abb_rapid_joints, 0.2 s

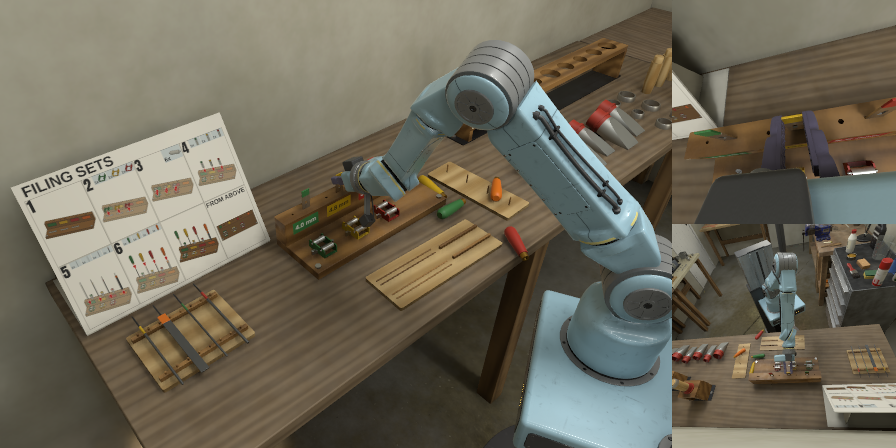R joints -8 40 -25 116 18 -36 22, 656 -162 121, 77 -39 -50, -45 -89 0, 19. Torso joints 478. Camera 260 765 819, 31 -71 -63, -92 -39 -1
MoveAbsJ [-7.7,39.9,-24.9,116.1,18.2,-35.7,22.5], vmax, fine, tool0;
g_MoveTo 19.0;
Set_torso [478.0];

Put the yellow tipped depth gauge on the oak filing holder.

g_MoveTo 34.0;
